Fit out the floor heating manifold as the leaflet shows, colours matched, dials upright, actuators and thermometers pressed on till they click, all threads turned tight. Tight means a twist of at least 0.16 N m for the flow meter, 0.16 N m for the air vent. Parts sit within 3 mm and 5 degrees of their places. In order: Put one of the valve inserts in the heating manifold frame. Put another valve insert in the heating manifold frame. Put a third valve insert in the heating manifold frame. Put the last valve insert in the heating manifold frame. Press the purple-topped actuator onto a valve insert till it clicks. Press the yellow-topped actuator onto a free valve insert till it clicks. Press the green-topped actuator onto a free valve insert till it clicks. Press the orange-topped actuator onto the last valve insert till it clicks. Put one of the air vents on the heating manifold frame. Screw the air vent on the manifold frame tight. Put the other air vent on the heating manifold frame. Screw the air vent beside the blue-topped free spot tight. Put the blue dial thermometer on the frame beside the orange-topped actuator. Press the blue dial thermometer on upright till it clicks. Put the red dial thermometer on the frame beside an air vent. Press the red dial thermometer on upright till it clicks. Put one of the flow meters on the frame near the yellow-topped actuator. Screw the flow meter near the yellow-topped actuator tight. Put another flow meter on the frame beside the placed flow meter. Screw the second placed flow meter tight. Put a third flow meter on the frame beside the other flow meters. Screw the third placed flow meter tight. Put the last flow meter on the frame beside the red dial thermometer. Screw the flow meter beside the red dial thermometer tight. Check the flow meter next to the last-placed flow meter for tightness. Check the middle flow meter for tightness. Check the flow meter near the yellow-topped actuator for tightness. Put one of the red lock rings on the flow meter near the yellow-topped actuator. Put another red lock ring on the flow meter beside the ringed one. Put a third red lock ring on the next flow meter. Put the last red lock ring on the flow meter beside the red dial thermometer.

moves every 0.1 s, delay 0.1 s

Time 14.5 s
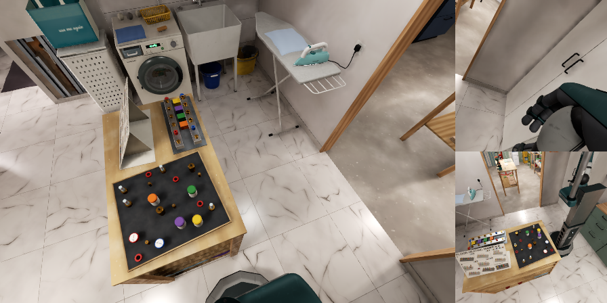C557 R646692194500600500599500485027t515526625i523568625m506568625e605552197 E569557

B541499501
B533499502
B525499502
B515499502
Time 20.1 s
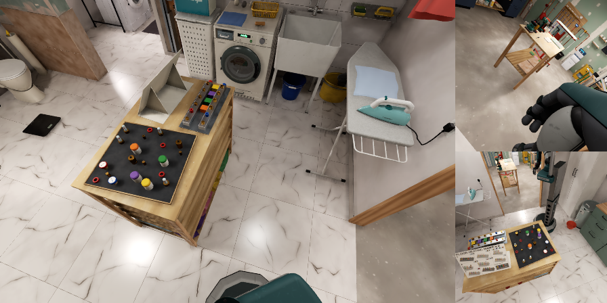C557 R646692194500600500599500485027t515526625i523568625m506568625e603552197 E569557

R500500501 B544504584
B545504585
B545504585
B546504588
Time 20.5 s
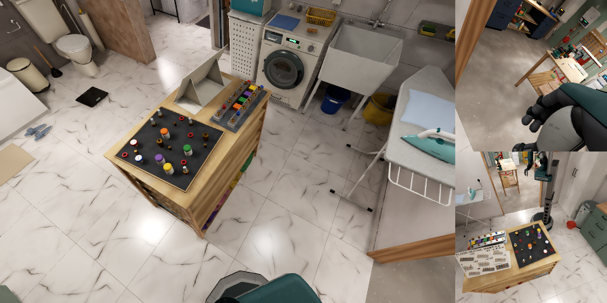C557 R646692194500600500599500485027t515526625i523568625m506568625e605552200 E569557

B547505588
R500500501 B547505589
B548505589
B548505589
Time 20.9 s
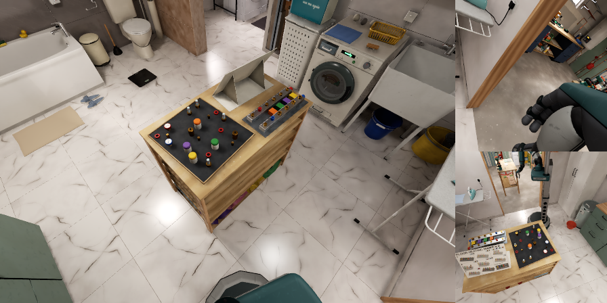C557 R646692194500600500599500485027t515526625i523568625m506568625e605552200 E569557

B548505589
B548505589
B548505588
B548505588
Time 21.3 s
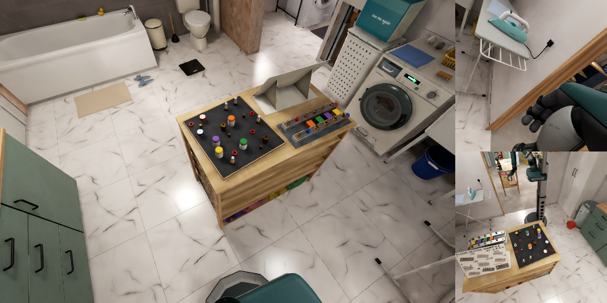C557 R646692194500600500599500485027t515526625i523568625m506568625e606552200 E569557

B547505586
B547504585
B547504584
B546504584
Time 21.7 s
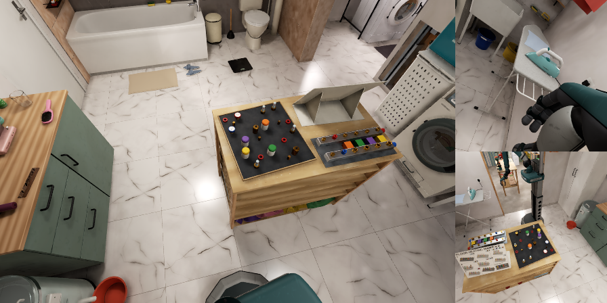C557 R647692194500600500599500485027t515526625i523568625m506568625e603552197 E569557

B545504583
B545504581
B544504579
B543504578
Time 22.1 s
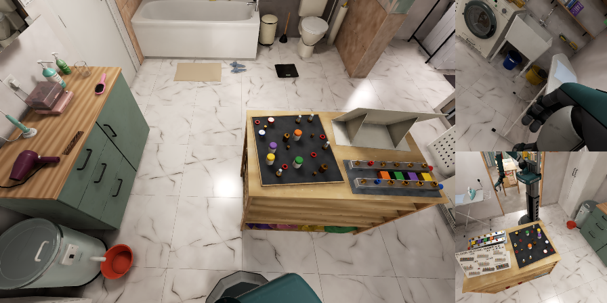C557 R647692194500600500599500485027t515526625i523568625m506568625e605552200 E569557

B542503575
B541503573
B539503571
B538503569
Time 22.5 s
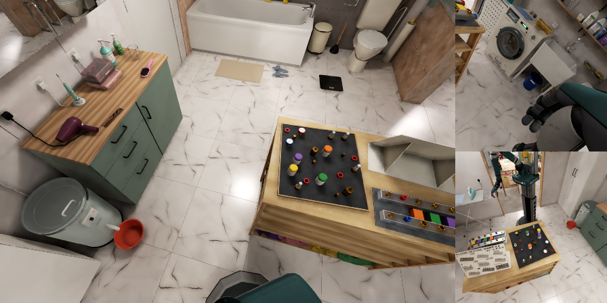C557 R646692194500600500599500485027t515526625i523568625m506568625e603552197 E569557

B537502565
B536502563
R500500500 B534502561
B532502559
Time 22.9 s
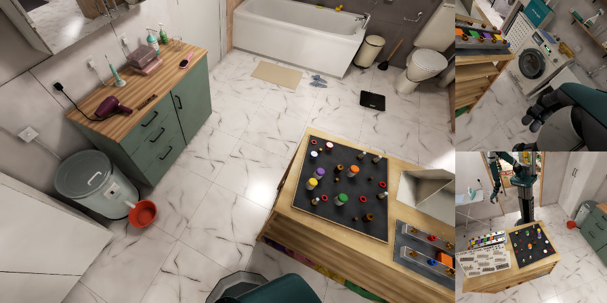C557 R646692194500600500599500485027t515526625i523568625m506568625e605552199 E569557

B530502554
B529502551
B527501547
R500500500 B525501544
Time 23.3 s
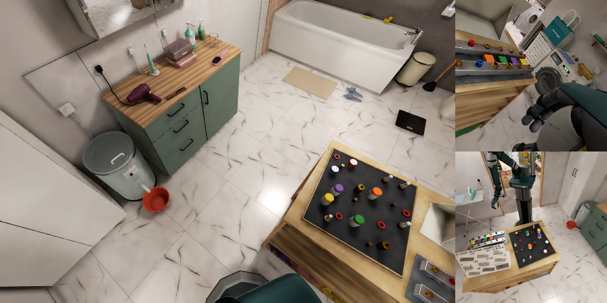C557 R646692194500600500599500485027t515526625i523568625m506568625e605552198 E569557

B523501541
B522501539
B520501535
B517501532
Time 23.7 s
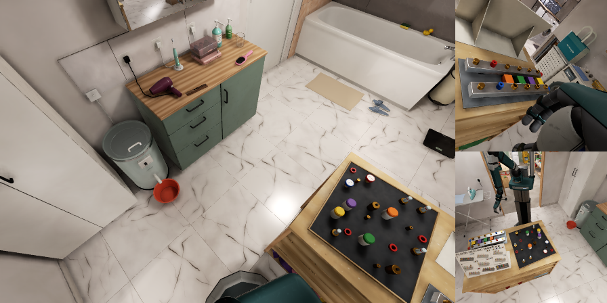C557 R646692194500600500599500485027t515526625i523568625m506568625e603552197 E569557

B515501527
B513500524
B511500520
R500500499 B508500517
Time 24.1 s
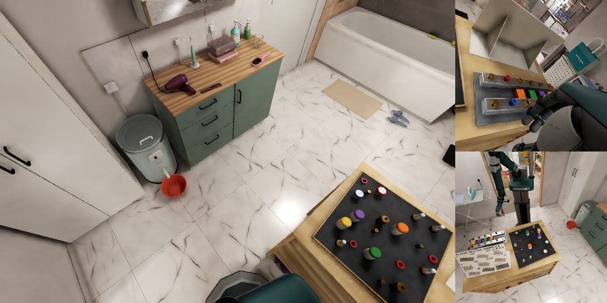C557 R646692194500600500599500485027t515526625i523568625m506568625e603552197 E569557

B506500514
B504500511
B502500507
hold
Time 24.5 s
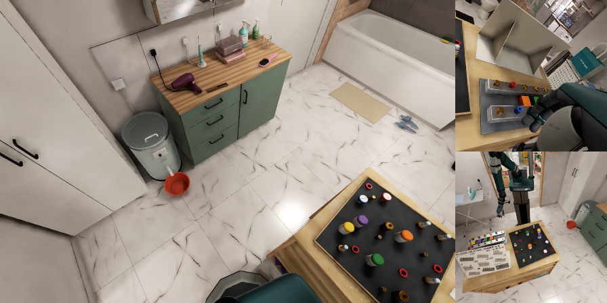C557 R646692194500600500599500485027t515526625i523568625m506568625e603552196 E569557

hold
hold
B500500500 E496500
E482499
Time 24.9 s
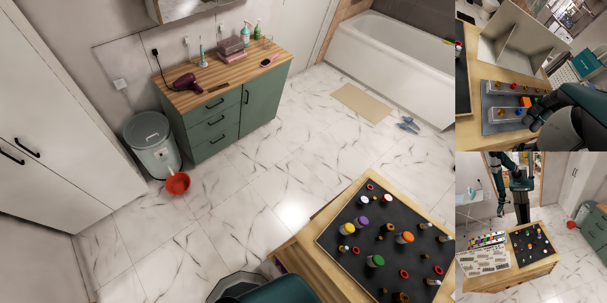C557 R646692194500600500599500486027t515526625i523568625m506568625e603552197 E569557

E456498
E424496
E393493
E366491
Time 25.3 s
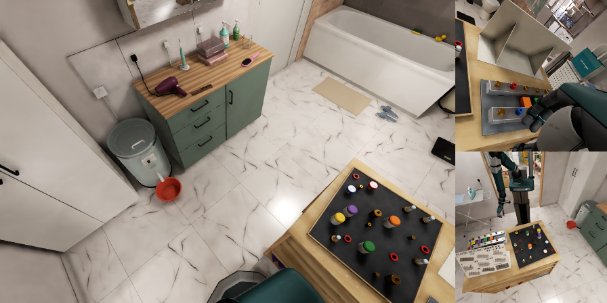C556 R652692231500600500599500510027t515526625i523568625m506568625e609552223 E554556

E346490
E335490
E334490
E342490
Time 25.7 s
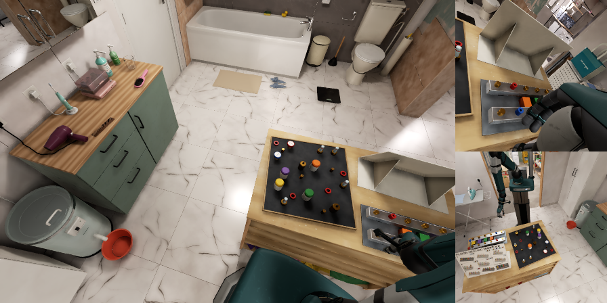C554 R630693312500600500578500562027t515526625i523568625m506568625e598553283 E522554

E360491
E385493
E417495
E451497
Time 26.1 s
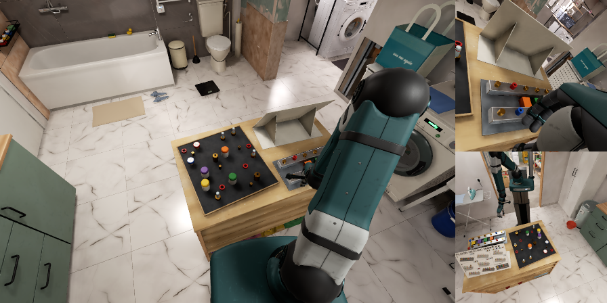C552 R566693369500600500532500595027t515526625i523568625m506568625e556553327 E489552

hold
hold
hold
hold
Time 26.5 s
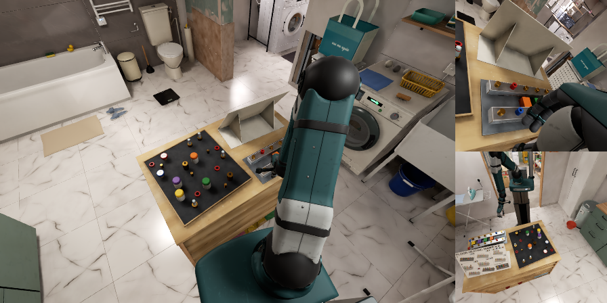C552 R549693376500600500520500598027t515526625i523568625m506568625e544554333 E482552

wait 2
B500500499
B500500493
B500500483
B500500471
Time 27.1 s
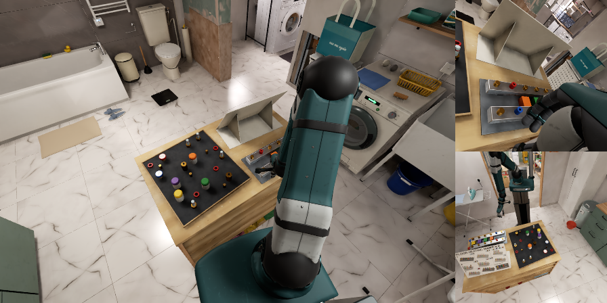C552 R549693376500600500520500598027t515526625i523568625m506568625e544554333 E482552

R501500500500500500500 B500500460
B500500449
R501500500 B500500440
B500500433
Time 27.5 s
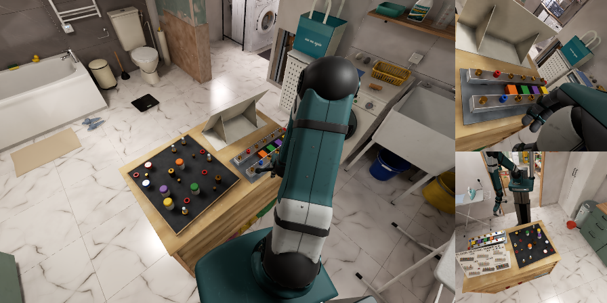C552 R549693376500600500520500598027t515526625i523568625m506568625e544554333 E482552

R501500500 B500500427
B500500421
B500500418
B501500416
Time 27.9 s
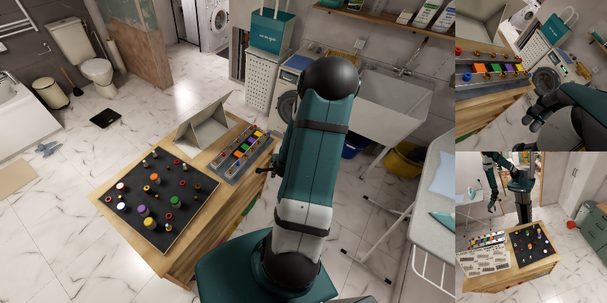C552 R549693376500600500520500598027t515526625i523568625m506568625e544554333 E482552

B501500416
B500500419
B500500423
B500500428
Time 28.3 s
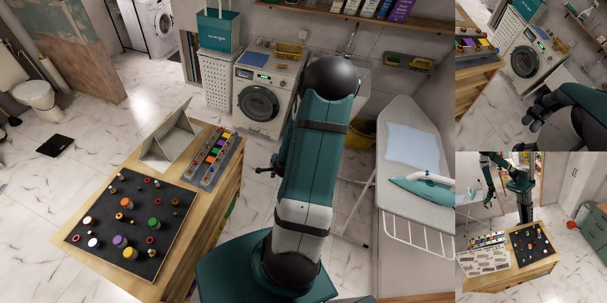C552 R549693376500600500520500598027t515526625i523568625m506568625e544554333 E482552

B501500434
B500500442
B500500453
B500500464
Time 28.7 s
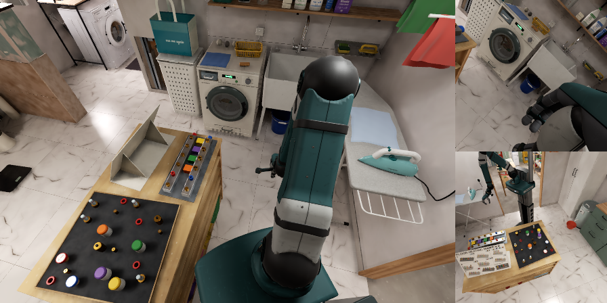C552 R549693376500600500520500598027t515526625i523568625m506568625e544554333 E482552

B501500474
R499500500 B500500486
B501500498
R499500500 B502500513
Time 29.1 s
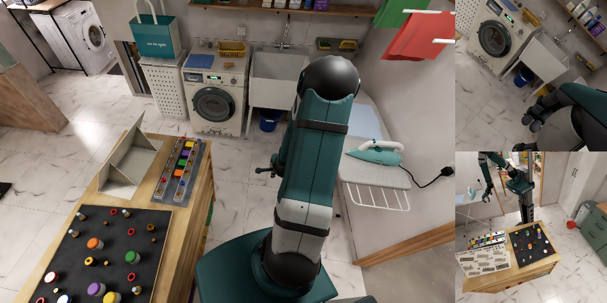C552 R549693376500600500520500598027t515526625i523568625m506568625e544554333 E482552

B505500528
B508501542
R499500500 B511501554
B512501563
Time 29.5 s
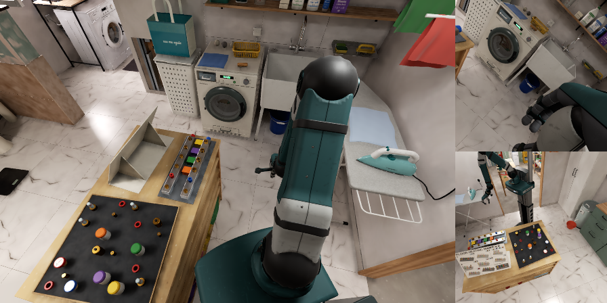C552 R549693376500600500520500598027t515526625i523568625m506568625e544554333 E482552

R499500500 B513501571
B514501576
B515501578
B514501577
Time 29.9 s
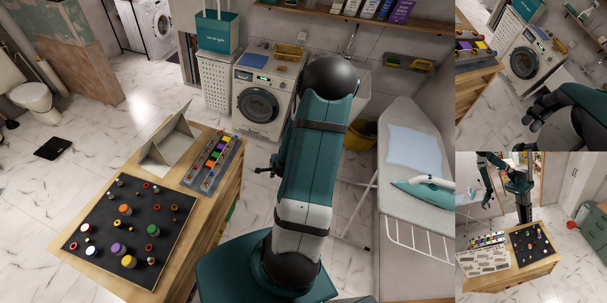C552 R548693376500600500520500598027t515526625i523568625m506568625e544554333 E482552

B513501573
B512501566
B511501557
B509501546
